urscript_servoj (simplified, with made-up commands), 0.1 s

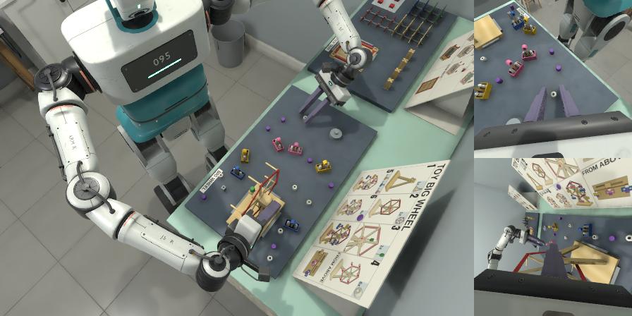R joints 86 16 -99 43 -24 74 -2, 571 27 187, -21 84 -50, 12 -48 -87, 0. L joints 69 82 -89 92 -58 76 -106, 347 369 47, -16 -55 -82, -96 27 0, 32. Torso joints 362. Base. Camera 744 -178 972, -39 24 -89, 60 80 -5
right: servoj([1.5033, 0.2736, -1.7252, 0.7454, -0.4147, 1.2989, -0.0349])
right: rq_move(255)
left: servoj([1.1993, 1.4326, -1.5602, 1.6126, -1.0117, 1.3300, -1.8428])
left: rq_move(190)
set_torso([0.362])
set_base([0.000, 0.000, 0.0000])

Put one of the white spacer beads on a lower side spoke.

right: servoj([1.5046, 0.2747, -1.7249, 0.7468, -0.4145, 1.2989, -0.0341])
right: rq_move(254)
left: servoj([1.2828, 1.4243, -1.6748, 1.6023, -0.9976, 1.3016, -1.8628])
set_base([0.000, 0.000, 0.0003])
